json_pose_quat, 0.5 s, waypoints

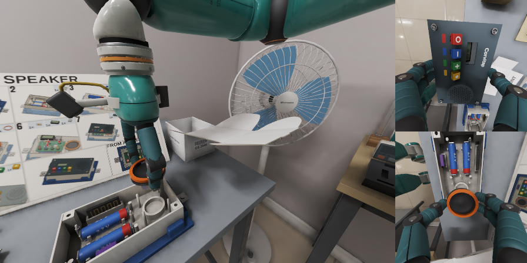R 361 -140 112, 0 0 -100, 98 -18 0, 49, tips 0 -34 146, 12 32 147, -12 32 146. L 335 269 134, 0 1 -100, 99 -17 0, 97, tips 0 58 145, 12 -56 147, -12 -56 147. Base. Head -46 22. Camera 173 -67 254, 64 -67 -37, -72 -69 0
{"right": {"position": [0.361, -0.140, 0.112], "rotation": [0.001, 0.769, 0.640, -0.002], "gripper": 0.049, "thumb": [0.000, -0.034, 0.146], "index": [0.012, 0.032, 0.147], "middle": [-0.012, 0.032, 0.146]}, "left": {"position": [0.335, 0.269, 0.134], "rotation": [0.003, -0.764, -0.645, -0.002], "gripper": 0.097, "thumb": [0.000, 0.058, 0.145], "index": [0.012, -0.056, 0.147], "middle": [-0.012, -0.056, 0.147]}, "base": [0.000, 0.000, 0.000], "head": [-0.804, 0.383]}

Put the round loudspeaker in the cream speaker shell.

{"right": {"position": [0.361, -0.140, 0.102], "rotation": [-0.001, 0.768, 0.640, -0.003], "gripper": 0.034, "thumb": [0.000, -0.016, 0.141], "index": [0.012, 0.020, 0.144], "middle": [-0.012, 0.019, 0.143]}, "left": {"position": [0.335, 0.268, 0.135], "gripper": 0.082, "thumb": [0.000, 0.012, 0.139], "index": [0.012, -0.022, 0.144], "middle": [-0.012, -0.023, 0.144]}}
